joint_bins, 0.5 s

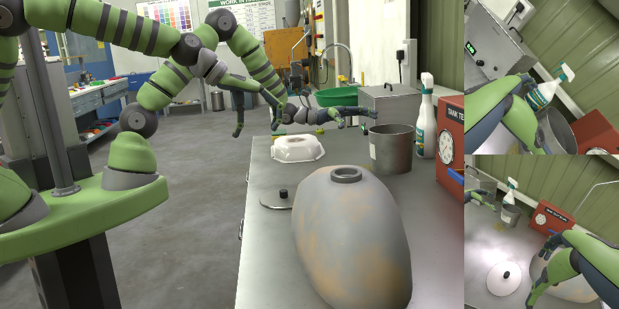R joints -47 44 11 89 -51 26 48, 488 329 1107, 3 15 -99, 72 68 12, 81, tips 15 -8 144, 23 88 144, 6 89 144. L joints 56 26 -12 110 144 58 -84, 491 795 1022, 98 -4 -21, -4 -100 0, 118, tips 15 50 125, 23 -133 127, 7 -134 128. Torso joints 480. Camera 1218 -343 1331, -75 61 -28, 65 75 -11

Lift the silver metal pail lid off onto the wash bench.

done
